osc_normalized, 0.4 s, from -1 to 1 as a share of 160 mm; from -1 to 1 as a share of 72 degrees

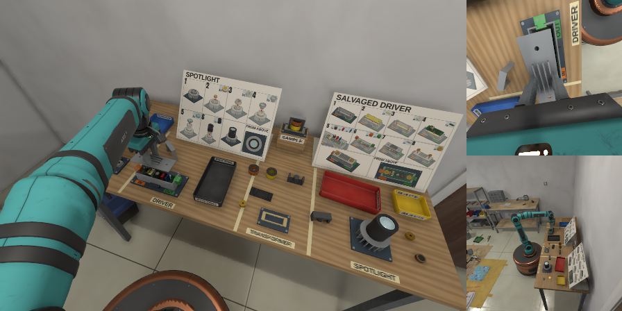R 401 335 114, 1 0 -100, -95 -32 -1, 29. Base. Camera 158 -193 674, 56 40 -73, 60 -80 2

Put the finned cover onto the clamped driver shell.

[-0.020, -0.036, -0.125, 0.000, 0.000, 0.000, 1.00, 0.000, 0.000, 0.000]
